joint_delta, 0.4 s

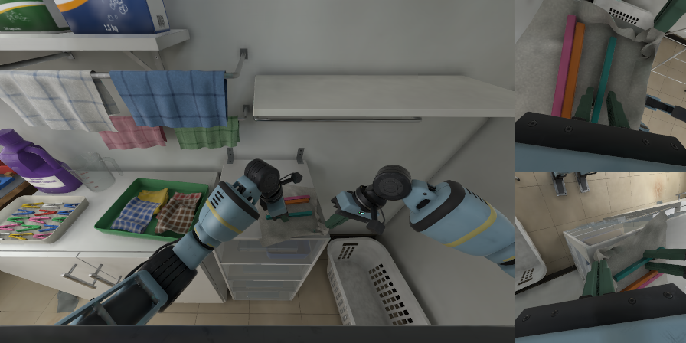R joints 62 56 -51 112 85 -79 45, 430 -226 918, 0 42 -91, 0 91 42, 2. L joints 58 -6 -42 83 37 -98 149, 477 -90 898, 4 -38 -93, -99 -12 0, 24. Torso joints 472. Base. Head 0 43. Camera 152 0 1397, 73 0 -68, 0 -100 0

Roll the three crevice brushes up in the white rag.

R500500500500500500500498 L499500500499500501499500 B500500500 E499500
